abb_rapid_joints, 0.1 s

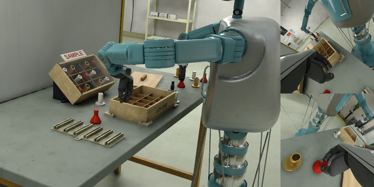R joints 100 82 -120 75 130 -75 -116, 354 -518 56, 1 -9 -100, -9 99 -9, 13, tips 15 34 124, 24 62 125, 7 61 125. L joints 99 58 -104 99 125 -62 -72, 439 225 133, 0 0 -100, 17 99 0, 15, tips 15 -31 125, 23 -62 125, 7 -62 125. Torso joints 311. Base. Camera -40 1622 628, 27 -91 -30, -95 -31 8
T_ROB_R: MoveAbsJ [99.9,81.7,-120.1,74.7,130.3,-75.0,-115.8], vmax, fine, tool0;
T_ROB_R: g_MoveTo 12.8;
T_ROB_R: Set_thumb [15.5,33.5,124.1];
T_ROB_R: Set_index [24.1,61.5,125.1];
T_ROB_R: Set_middle [6.7,61.1,125.2];
T_ROB_L: MoveAbsJ [98.7,58.0,-103.8,98.8,125.0,-61.7,-72.1], vmax, fine, tool0;
T_ROB_L: g_MoveTo 15.5;
T_ROB_L: Set_thumb [14.6,-31.1,124.6];
T_ROB_L: Set_index [23.4,-61.7,125.4];
T_ROB_L: Set_middle [6.6,-61.6,125.1];
Set_torso [310.7];
Set_base [0.0,0.0,0.0];

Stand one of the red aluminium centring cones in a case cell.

T_ROB_R: MoveAbsJ [100.0,81.8,-120.1,74.8,130.2,-75.0,-115.7], vmax, fine, tool0;
T_ROB_R: g_MoveTo 0.0;
T_ROB_R: Set_thumb [16.2,39.0,122.7];
T_ROB_R: Set_index [23.8,58.9,124.2];
T_ROB_R: Set_middle [6.6,58.8,124.5];
T_ROB_L: g_MoveTo 15.8;
T_ROB_L: Set_thumb [14.6,-31.2,124.6];
T_ROB_L: Set_index [23.5,-61.7,124.7];
T_ROB_L: Set_middle [6.5,-61.7,125.1];
